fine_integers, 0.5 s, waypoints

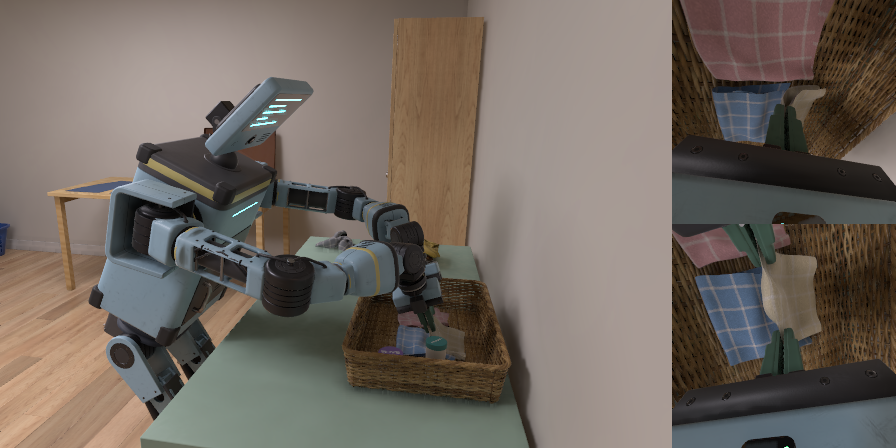R 654 -50 77, 34 23 -91, 93 1 35, 3. L 652 47 75, 35 -23 -91, 93 0 36, 3. Base. Camera 642 -1174 622, -19 95 -25, 98 20 1
65415,-5043,7679,20516,21687,6345,323,65225,4699,7487,19692,18779,1336,265,0,0,0

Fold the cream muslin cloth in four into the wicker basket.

62654,-5004,5032,20608,21761,6240,98,62454,4703,4935,19729,18835,1253,75,-15,13,0
